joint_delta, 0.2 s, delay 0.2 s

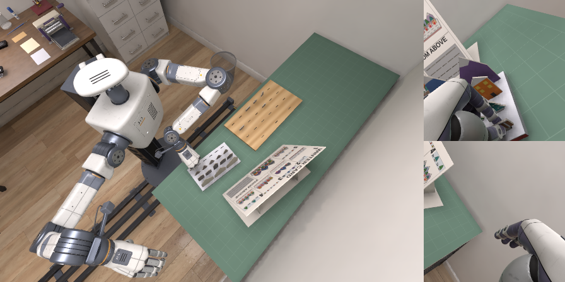R joints 12 96 34 102 98 -97 16, 402 -478 1164, 0 0 -100, 100 0 0, 96, tips 15 -12 123, 21 106 124, 4 106 125, -13 107 122, -28 104 102. L joints 99 2 -109 126 43 -78 108, 360 -117 838, 8 -5 -100, -88 47 -9, 0, tips 15 -41 125, 16 -54 126, 7 -45 63, -10 -43 57, -22 -42 52. Torso joints 586. Base. Camera 629 -346 1877, -19 35 -92, 94 32 -8

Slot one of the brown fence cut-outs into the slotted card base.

L494497494498492499504501t501492497i501508497m500500500r500501500l501501501 B500500500
